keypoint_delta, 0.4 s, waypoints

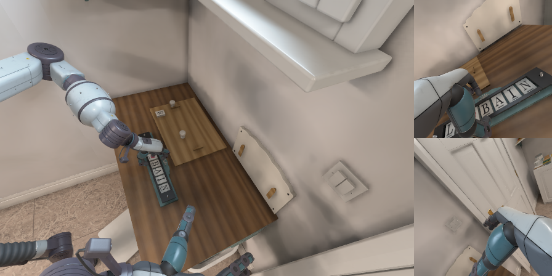R 55 432 92, 53 40 75, 78 10 -61, 119, tips 21 -14 152, 30 130 154, 6 130 155. L -176 803 490, -1 100 -2, -89 -2 -45, 37, tips 22 -19 143, 23 -97 144, 8 -55 86. Base. Camera 855, 7 78 62, 100 -9 0

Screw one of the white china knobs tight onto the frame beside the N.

R500499501t500500500 L500496501496500496504500500t500500500i500499501m500501508 B500500500
